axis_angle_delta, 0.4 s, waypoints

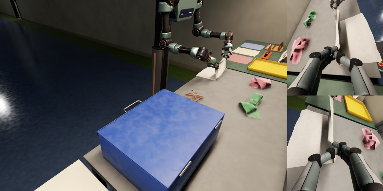R 491 -83 925, 27 74 -61, 91 0 41, 0, tips 0 4 141, 12 1 146, -12 4 148. L 481 169 937, 27 -74 -61, -91 0 -41, 0, tips 0 0 143, 12 0 147, -12 -1 147. Base. Camera 896 -1427 1458, -56 63 -54, 75 66 0

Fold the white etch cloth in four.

right position: -4.1 -0.3 -1.4; rotation: 0.15 -0.99 0.08 8.1; thumb: 0.0 2.1 -1.5; index: 0.0 -2.2 -1.4; middle: 0.0 -2.7 -1.7
left position: -4.8 -0.3 -1.2; rotation: -0.17 -0.98 -0.11 8.5; thumb: 0.0 -2.5 -1.8; index: 0.0 2.4 -1.5; middle: 0.0 2.5 -1.5
base: 0.0 0.0 0.0
